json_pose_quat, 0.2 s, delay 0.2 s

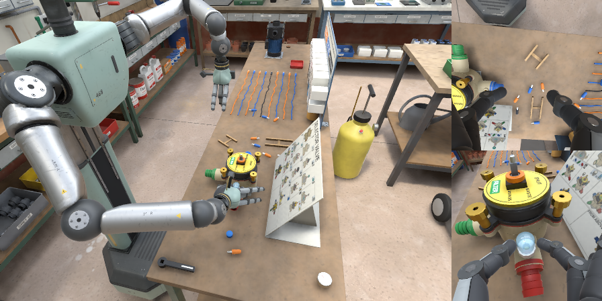R 579 -55 110, 10 86 -51, 99 -12 1, 28, tips 0 -24 145, 23 101 131, 0 22 147, -23 95 136. L 455 300 284, 0 0 -100, -1 100 0, 57, tips 0 38 145, 23 -103 129, 0 -36 147, -23 -103 129. Base. Camera 725 -681 857, -21 73 -65, 97 23 -5
{"right": {"position": [0.579, -0.055, 0.110], "rotation": [0.328, -0.647, -0.578, -0.374], "gripper": 0.028, "thumb": [0.000, -0.024, 0.145], "index": [0.023, 0.101, 0.131], "middle": [0.000, 0.022, 0.147], "ring": [-0.023, 0.095, 0.136]}, "left": {"position": [0.455, 0.300, 0.284], "rotation": [0.001, -0.003, 1.000, 0.002], "gripper": 0.057, "thumb": [0.000, 0.038, 0.145], "index": [0.023, -0.103, 0.129], "middle": [0.000, -0.036, 0.147], "ring": [-0.023, -0.103, 0.129]}, "base": [0.000, 0.000, 0.000]}

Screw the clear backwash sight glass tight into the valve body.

{"right": {"position": [0.581, -0.055, 0.114], "rotation": [0.380, -0.562, -0.660, -0.322], "gripper": 0.020, "thumb": [0.000, -0.019, 0.144], "index": [0.023, 0.103, 0.129], "middle": [0.000, 0.017, 0.146], "ring": [-0.023, 0.103, 0.129]}, "left": {"position": [0.455, 0.302, 0.284], "rotation": [0.002, -0.003, 1.000, 0.002], "ring": [-0.023, -0.102, 0.130]}}
